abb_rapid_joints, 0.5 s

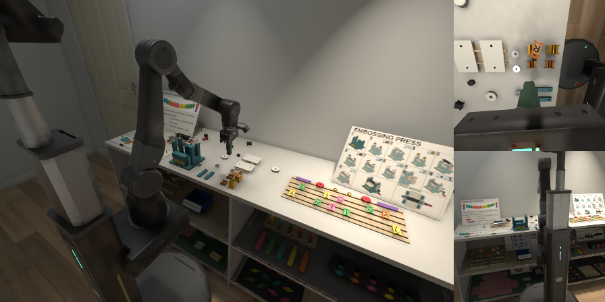R joints 12 24 95 0 61 73, 460 -149 149, 0 0 -100, -100 -9 0, 0. Torso joints 401. Base. Camera -312 -596 654, 75 45 -49, 52 -86 1
MoveAbsJ [11.7,24.5,95.0,0.0,60.6,73.3], vmax, fine, tool0;
g_MoveTo 0.0;
Set_torso [400.8];
Set_base [0.0,0.0,0.0];

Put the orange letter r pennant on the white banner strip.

MoveAbsJ [14.4,26.2,96.0,0.1,58.0,50.8], vmax, fine, tool0;
g_MoveTo 57.8;
Set_base [0.0,0.1,0.0];
